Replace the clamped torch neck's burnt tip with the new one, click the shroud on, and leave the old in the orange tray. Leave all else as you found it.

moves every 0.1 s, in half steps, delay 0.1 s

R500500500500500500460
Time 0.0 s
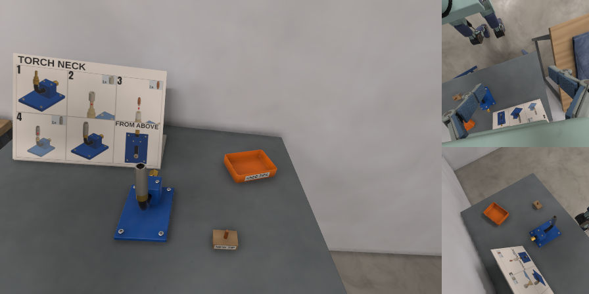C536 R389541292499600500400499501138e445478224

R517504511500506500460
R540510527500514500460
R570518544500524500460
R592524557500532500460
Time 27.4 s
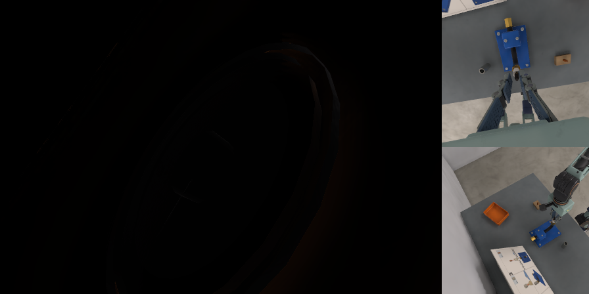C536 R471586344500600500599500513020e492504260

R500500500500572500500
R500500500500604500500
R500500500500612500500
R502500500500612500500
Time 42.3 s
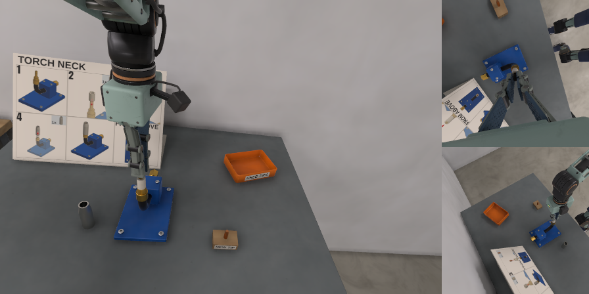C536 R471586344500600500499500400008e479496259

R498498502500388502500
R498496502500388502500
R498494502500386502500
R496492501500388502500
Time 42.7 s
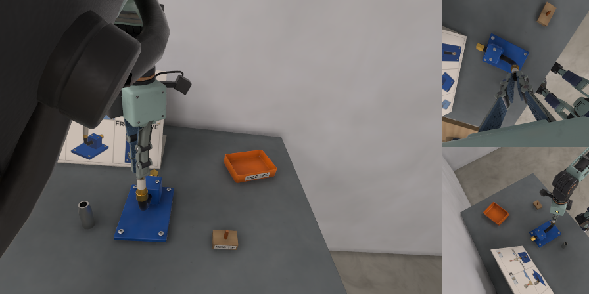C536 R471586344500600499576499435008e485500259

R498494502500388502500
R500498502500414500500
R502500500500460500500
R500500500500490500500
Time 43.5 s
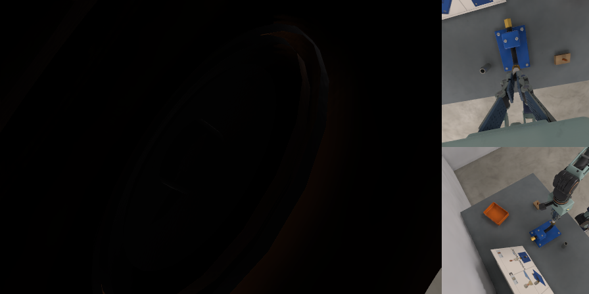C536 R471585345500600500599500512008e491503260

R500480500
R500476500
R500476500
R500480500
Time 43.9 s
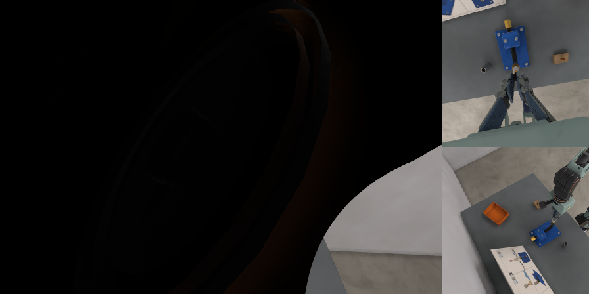C536 R471581344500600500599500512008e490502259

R500488500
hold
hold
hold
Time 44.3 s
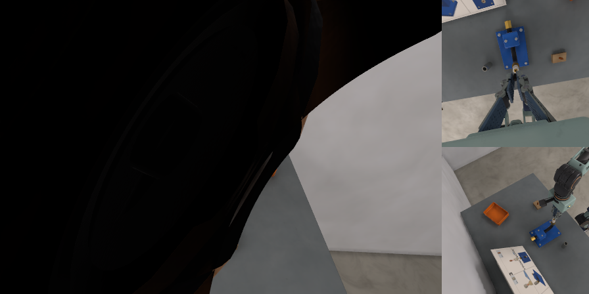C536 R471578344500600500599500512008e490502259

R519500517507508497500
R541498537513514496500
R562496555519520495500
R578498569526524492500e514510502
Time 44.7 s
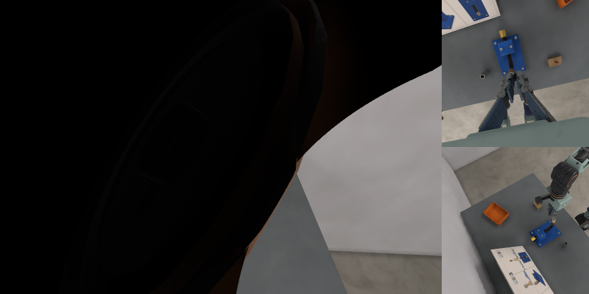C536 R477578350502600506600497504008e490502259

R583500576530526491500e515512505
R587504577532528491500
R583518574529524495500
R580532572527520494500
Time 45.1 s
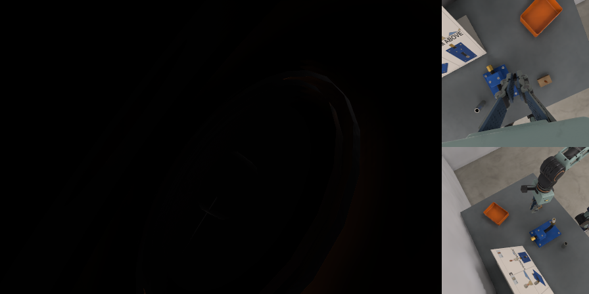C536 R495579366511596525598493483008e493505261

R576550569525518496500
R574562567525516496500
R575568565525514496500
R571568564525514498500
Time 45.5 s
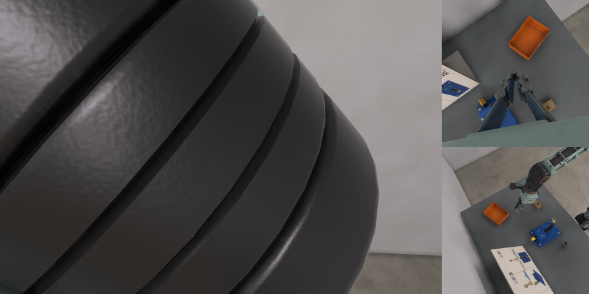C536 R512590381518590539595495469008e497513266

R571568564525514498500
R571568564523514498500
R569566562522512500500
R565564559522512500500
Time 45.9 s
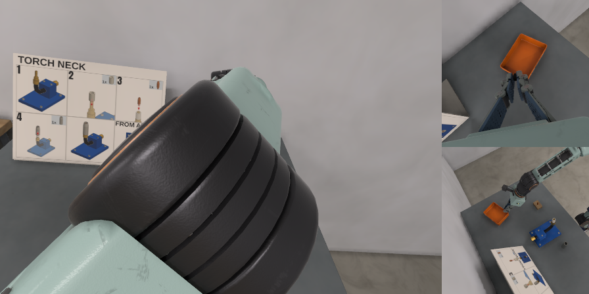C536 R528605395523583551591500458008e501526273

R553552549520510499500
R539536537516506499500
R521520520
hold
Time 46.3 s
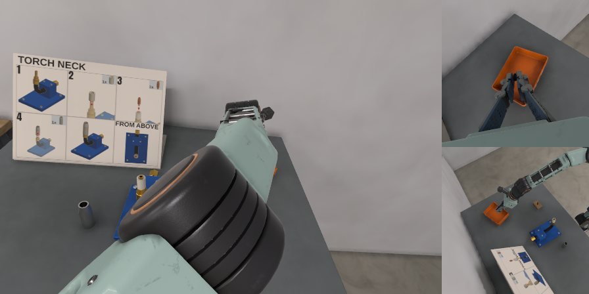C536 R539615405526576559588506453008e503540279

hold
hold
R506514503500502500500
R511526508
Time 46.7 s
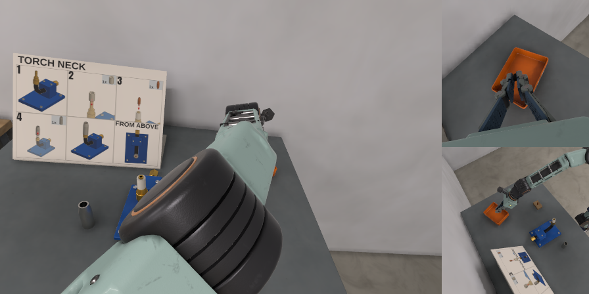C536 R539616405527575560588506453008e503541279

R514538512
R514542516
R510540516
R504534511
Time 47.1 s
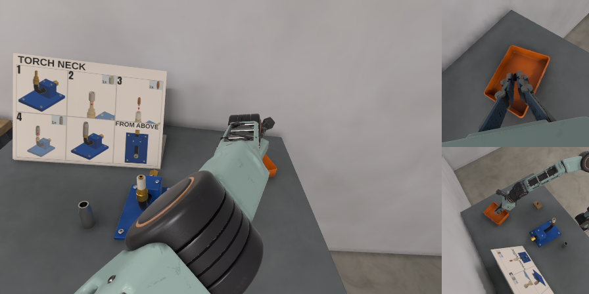C536 R542624408527576559588506453008e502550283

R503522505
R502512502500500498515
R500506500500500500512
R500502500
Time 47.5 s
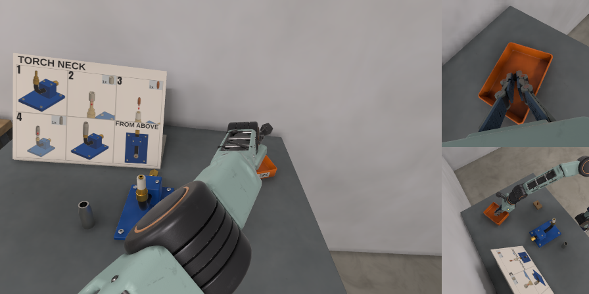C536 R543629409527575560588506453010e501555285

hold
hold
hold
hold
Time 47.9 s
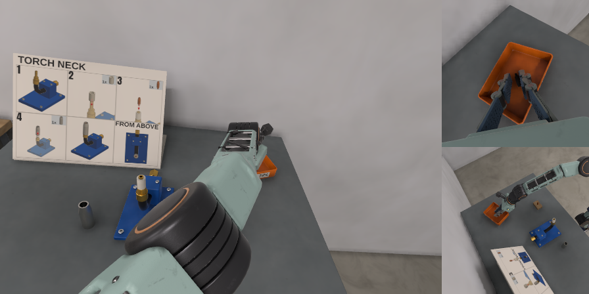C536 R543629409527576560588506453020e501556285

R495482491500500500510
R491460482
R487440468498500500500e517426468
R481432454496500501500e517414458
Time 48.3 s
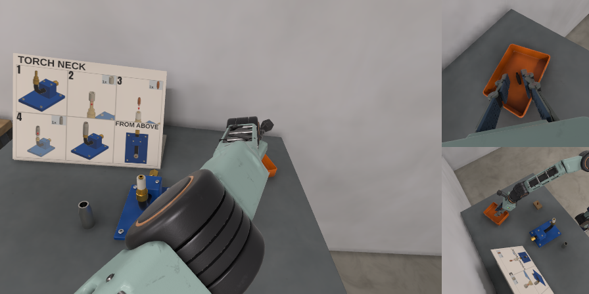C536 R541623406527575560588506452030e502549283

R472428437491500505500e514406450
R462430419485500508500
R453432403478500511500
R449440390471500514500
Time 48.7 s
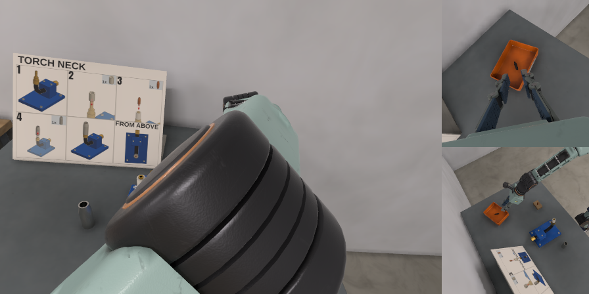C536 R535608391525581554587505452030e505529272

R452454385463502518500
R459470378454504523500
R467500379447506528500
R474526382445508530500
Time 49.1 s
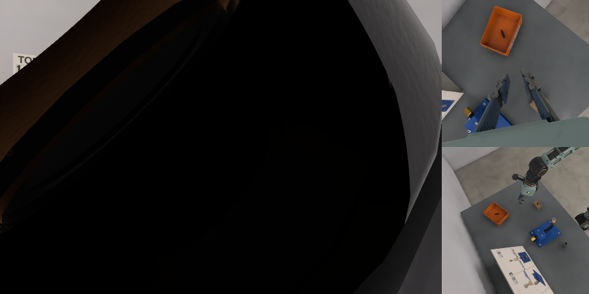C536 R525599365514595529586503449030e504514260

R481548394454506523500
R486560411471502514500
R491556430485502508500e522504477
R494544450
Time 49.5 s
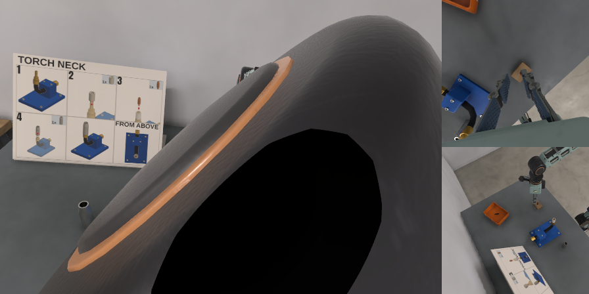C536 R521610343501600501584500445030e507517259

R496524475
hold
hold
hold
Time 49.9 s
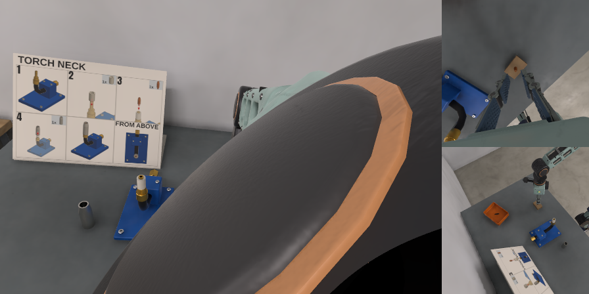C536 R521614339500600500583500445030e510516256

R502510502
R506522503
R506532503
R506536503
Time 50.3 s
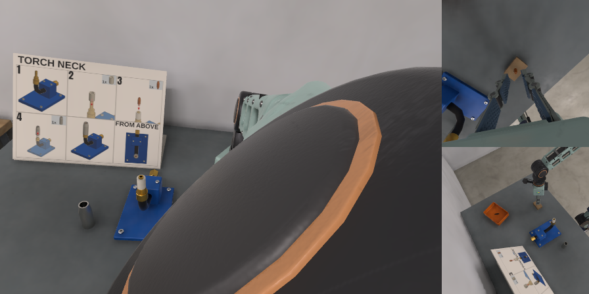C536 R522617339500600500583500445030e510518257

R502534502
R502528502
R500520498
R500512498
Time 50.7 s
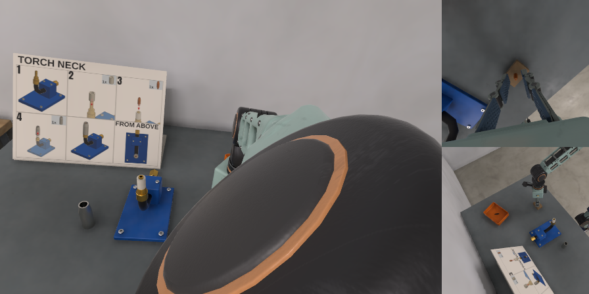C536 R522624340500600499583500445030e511521259

R500506500
hold
hold
R500498500500500500470
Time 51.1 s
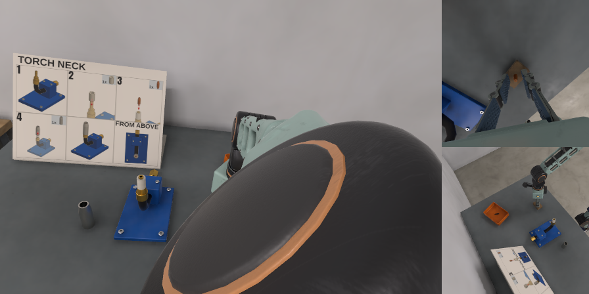C536 R522625339500600500583500445030e512522259

hold
hold
hold
hold
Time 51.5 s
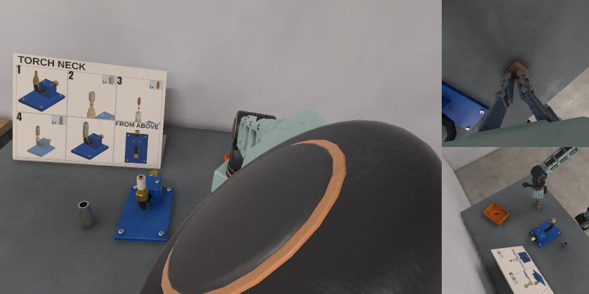C536 R522625339500600500583500445009e512522259

hold
hold
hold
R500492500
R500480500
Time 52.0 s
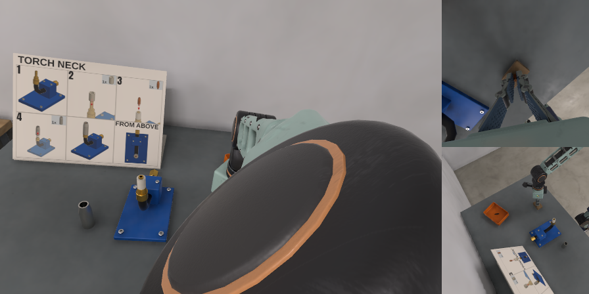C536 R522625339500600500583500445008e512522259

R500462500
R496446499500498500500
R484430501500492500500
R467418505500486500500
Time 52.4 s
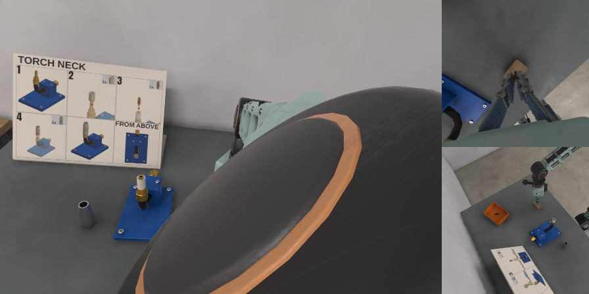C536 R522617339500600500584500445008e510518257

R446414506500478500500
R430416507498472502500
R424418508498468502500e472472496
R419418509498466500500e472474498
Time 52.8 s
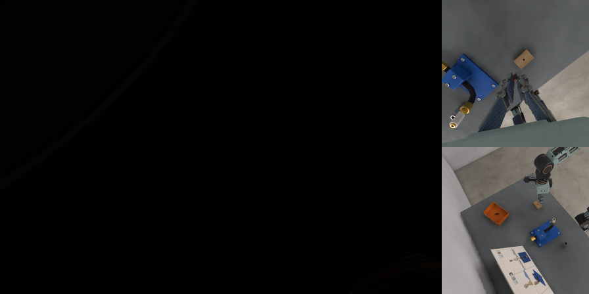C536 R511599341500600500591500459008e504509255

R420424507500466500500
R419432509500468502500
R422450508498470502500
R424472508498470500500
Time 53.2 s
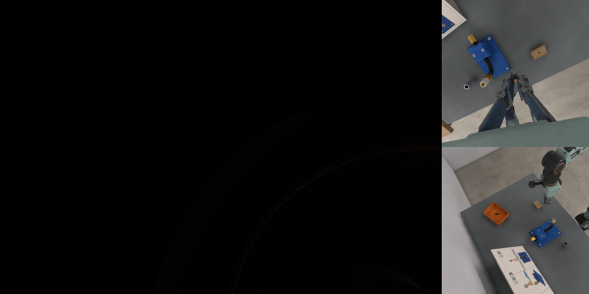C536 R493582342500600500599500484008e497504254

R428492509500472500500
R432504507500476502500
R446508506500482502500
R463508504500486500500
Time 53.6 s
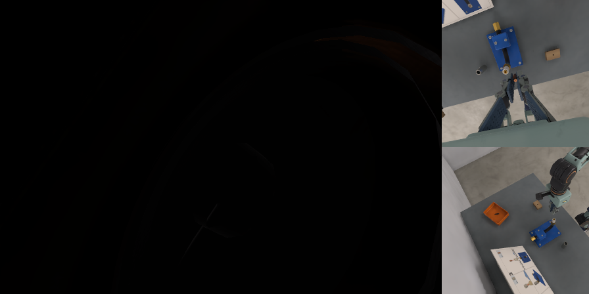C536 R476579344500600500600500505008e492503258

R479504503
R492502501
hold
hold
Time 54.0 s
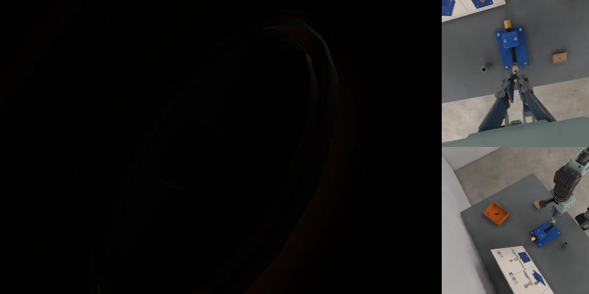C536 R471580344501600500599500511008e491503259

R500506500
R502512500
R502518500
R500518500502500502500
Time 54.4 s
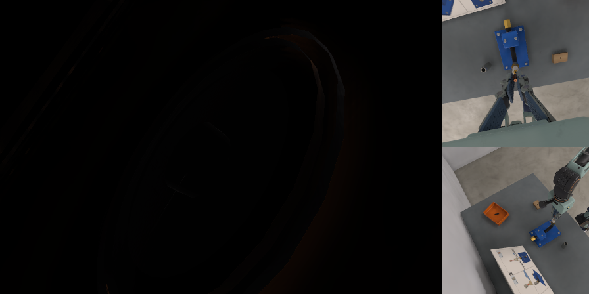C536 R471582344500600500599500511008e491503259

R500516500
R500514498500500500500
R502512500
R500510500
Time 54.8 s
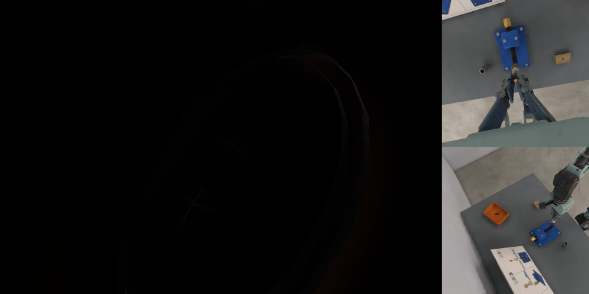C536 R471585344500600500599500511008e492504259

R500508500
R500506500
hold
hold
R500504500500548500500
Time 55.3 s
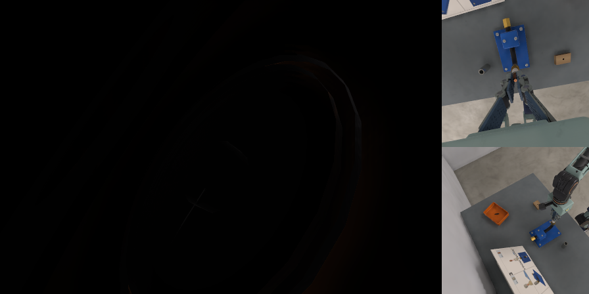C536 R471586344500600500599500511008e492504260

R500504500500596500500
R498504500500612500500e474484498
R498504498500614500500
R498504498500612500500
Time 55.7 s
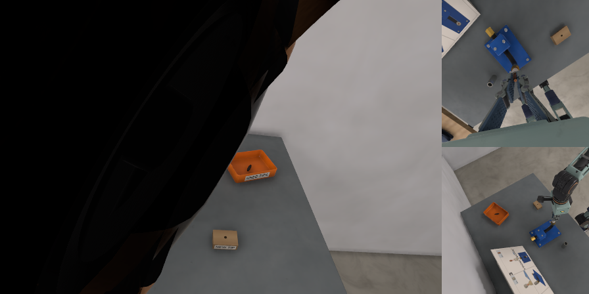C536 R471586344500600500589500455008e488501259

R498504500500614500500
R498504500500614500500
R498504500498614500500
R498504500498612500500
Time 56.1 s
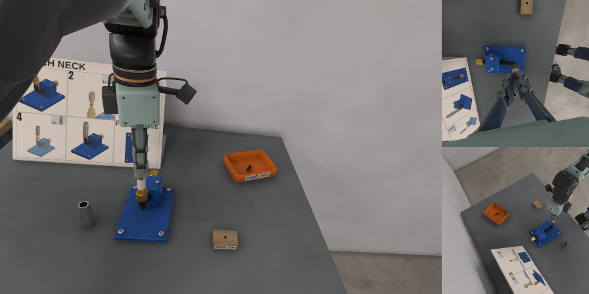C536 R471586344499600501524501403008e482498259

R498504500500614498500e478492500
R498504500500616498500
R498504500500616500500
R498504500500614500500
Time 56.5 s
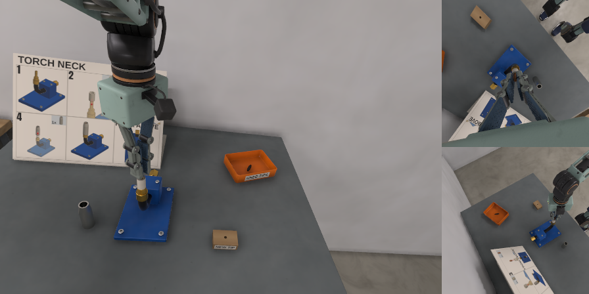C536 R471586344500600501442501418008e476496259

R498504500500614500500
R500504500500612500500
R500504500500614500500
R500504500500614500500
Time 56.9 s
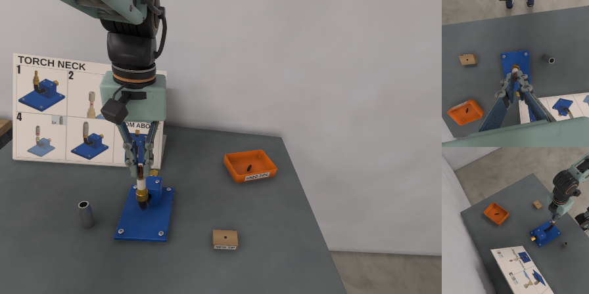C536 R471586344500600500400500491008e470494259

R500504500500616500500
R500504500500614500500
R500504500500614498500
R500504500500614498500e483498503
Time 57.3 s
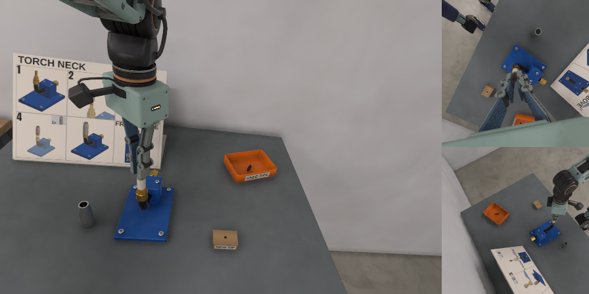C536 R471586344499600500428499569008e465493260

R500504500500614500500
R500504500500614500500
R500504500500612498500
R500504500500614498500
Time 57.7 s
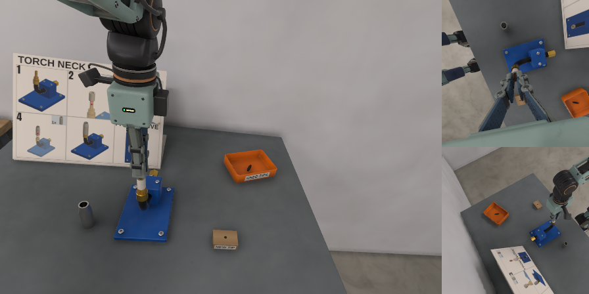C536 R471586345500600500506500600008e461493260

R500504500500616500500
R500504498500614500500
R500504498500614500500
R500504498498612500500
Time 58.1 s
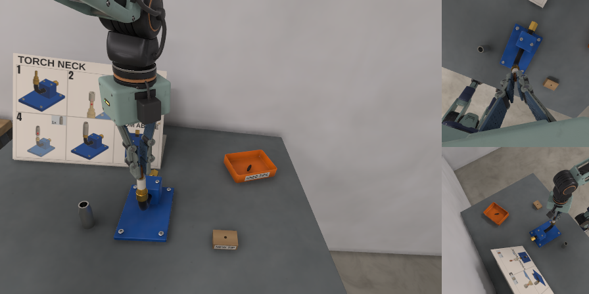C536 R471586345499600501580500560008e456493261

R500504498498606498500
R500504498498568498500e491502503
hold
R500504498500504500500
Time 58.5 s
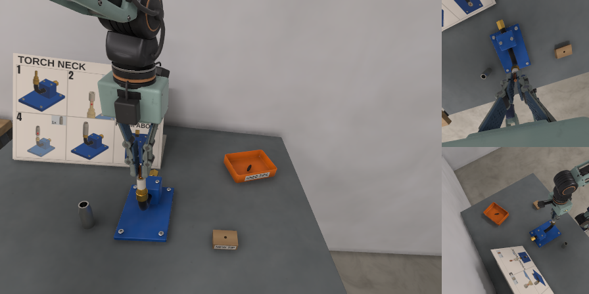C536 R471586345500600500600500494008e453493262

hold
hold
R500504498498500500514
R500504498498500500512
